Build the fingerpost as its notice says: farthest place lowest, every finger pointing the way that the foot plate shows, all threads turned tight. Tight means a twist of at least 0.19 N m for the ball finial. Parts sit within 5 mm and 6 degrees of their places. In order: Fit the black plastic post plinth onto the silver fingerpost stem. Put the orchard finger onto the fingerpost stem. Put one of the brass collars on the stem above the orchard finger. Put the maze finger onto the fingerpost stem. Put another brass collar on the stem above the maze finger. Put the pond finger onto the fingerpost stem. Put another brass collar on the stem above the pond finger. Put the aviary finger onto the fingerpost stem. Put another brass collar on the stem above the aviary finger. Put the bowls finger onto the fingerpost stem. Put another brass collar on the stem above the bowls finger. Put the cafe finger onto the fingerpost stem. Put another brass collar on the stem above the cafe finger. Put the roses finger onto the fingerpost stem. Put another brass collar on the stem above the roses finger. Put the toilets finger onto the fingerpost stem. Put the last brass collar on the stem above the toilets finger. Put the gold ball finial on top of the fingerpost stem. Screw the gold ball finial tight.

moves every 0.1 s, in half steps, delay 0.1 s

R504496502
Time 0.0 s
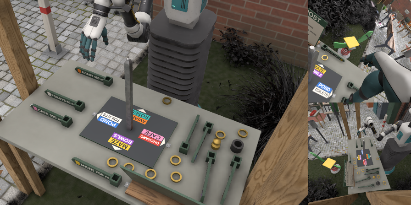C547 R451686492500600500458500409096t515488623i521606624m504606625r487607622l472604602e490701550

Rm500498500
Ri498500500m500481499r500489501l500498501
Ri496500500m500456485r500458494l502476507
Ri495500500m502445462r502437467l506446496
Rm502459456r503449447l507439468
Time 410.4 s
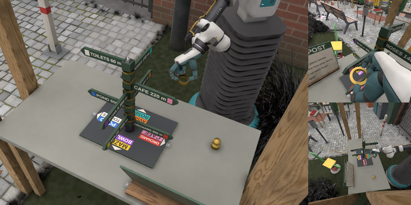C547 R533701471499585448400494493028t516518607i517576608m506545562r490543556l478542551e562712562

R420414505498510499500
R414416506498510499500
R411424509496514498500
R406432513496516498500
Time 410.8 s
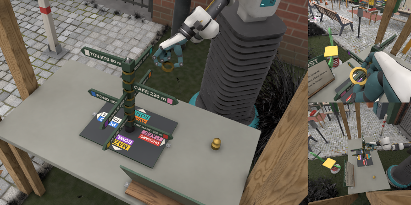C547 R516685472497585447400496500028t516518607i517576608m506545562r490543556l478542551e559699556

R402444518496520498500
R396454524496524498500
R397468527496526498500
R401480529496528498500
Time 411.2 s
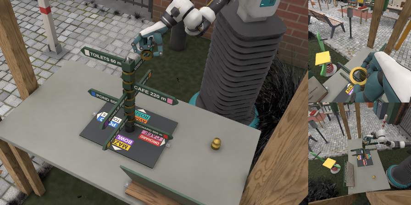C547 R494676476491584447401499515028t516518607i517576608m506545562r490543556l478542551e559686552

R422498526496524500500
R445510520496518500500
R472510511497510501500
R492502507
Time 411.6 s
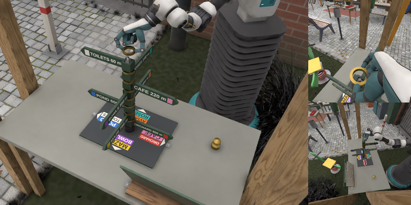C547 R481678479485583446404501527028t516518607i517576608m506545562r490543556l478542551e559680551

hold
hold
hold
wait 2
R503496508
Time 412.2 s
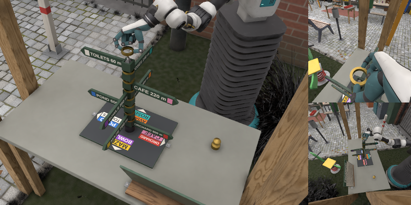C547 R481678479484583446404500528028t516518607i517576608m506545562r490543556l478542551e558680551

hold
hold
hold
R505510503
R508526502499500497500
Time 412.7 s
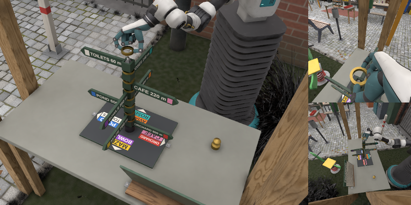C547 R481678480484583446404500528028t516518607i517576608m506545562r490543556l478542551e558682552

R507536504
R504534504
R503532504
R503526504
